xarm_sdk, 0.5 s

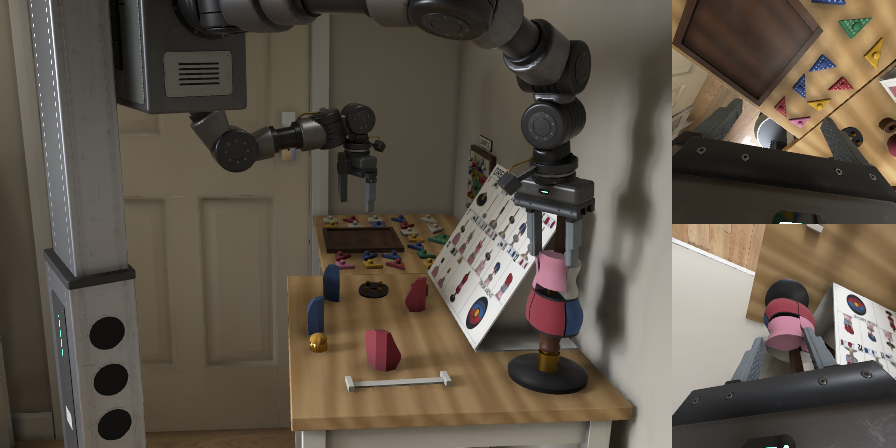R 455 -587 225, 15 1 -99, -12 99 0, 54. L 571 134 142, 0 0 -100, 0 -100 0, 110. Base. Camera -397 -1294 556, 52 81 -26, 84 -53 1
right.set_servo_cartesian([454.5, -587.4, 225.4, -179.8, 8.4, -173.2])
right.set_gripper_position(419)
left.set_servo_cartesian([570.6, 134.3, 141.7, 179.9, 0.0, 0.0])
left.set_gripper_position(850)
base.move(0.0, 0.0, 0.0)

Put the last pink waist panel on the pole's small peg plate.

right.set_servo_cartesian([454.0, -587.3, 219.1, -179.8, 8.4, -173.1])
right.set_gripper_position(401)
left.set_servo_cartesian([570.7, 134.4, 141.4, 179.9, 0.0, 0.0])
base.move(0.0, -0.1, 0.0)
